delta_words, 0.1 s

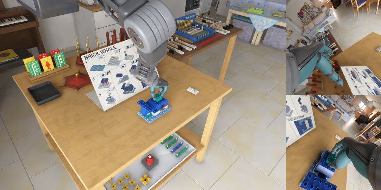R 76 652 810, 0 100 1, 74 -1 67, 25, tips 15 27 124, 24 67 125, 7 68 125, -10 43 56. L -1 368 1156, 0 100 0, -76 0 -65, 96, tips 15 12 123, 21 -106 124, 4 -106 125, -13 -107 122. Base. Camera 747, 0 62 78, 100 0 0

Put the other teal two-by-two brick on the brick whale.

R left 2 down 7 near 2 tipaway 0 close 15t504538483i497481493m499481491r500500500 L right 0 B500500500
